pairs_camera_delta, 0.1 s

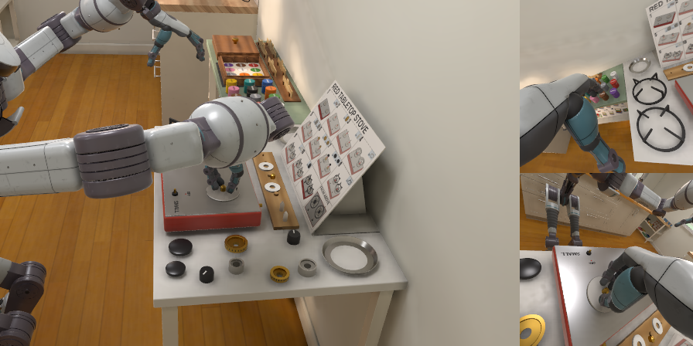R -95 30 1346, -7 84 54, -84 -34 43, 18, tips 21 39 153, 34 77 155, 9 77 154. L -272 -365 1657, -7 84 54, -86 22 -46, 119, tips 22 29 142, 30 -145 144, 6 -145 145. Base. Camera 843, 8 -84 -53

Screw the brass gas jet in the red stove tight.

R: position x=-1 y=-1 z=+1 rotation rx=+1.3 ry=-25.9 rz=-16.0 grip=-1 thumb thumb_x=+0 thumb_y=+0 thumb_z=+0 index index_x=+0 index_y=+0 index_z=+0 middle middle_x=+0 middle_y=+0 middle_z=+0 | L: position x=-1 y=-1 z=+0 rotation rx=-0.1 ry=+0.1 rz=-0.1 thumb thumb_x=+0 thumb_y=+1 thumb_z=+0 index index_x=+0 index_y=+0 index_z=-1 middle middle_x=+0 middle_y=+0 middle_z=+0 | base forward=+0 left=+0 turn_left=+0.0
